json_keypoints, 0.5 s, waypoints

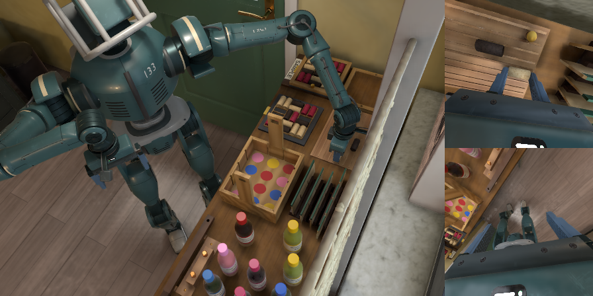R 333 -115 352, 0 0 -100, 0 -100 0, 110. L 393 536 35, -2 1 -100, 60 -80 -2, 44. Base. Camera 968 6 1221, -55 13 -82, 42 90 -13
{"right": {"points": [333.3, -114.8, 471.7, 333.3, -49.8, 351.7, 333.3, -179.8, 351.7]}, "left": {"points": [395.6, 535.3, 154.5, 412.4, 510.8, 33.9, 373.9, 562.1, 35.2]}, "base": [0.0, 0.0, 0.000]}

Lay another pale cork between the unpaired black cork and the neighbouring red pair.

{"left": {"points": [395.1, 534.5, 177.9, 409.9, 512.2, 57.3, 375.3, 559.1, 58.5]}, "base": [-0.1, 0.1, 0.000]}
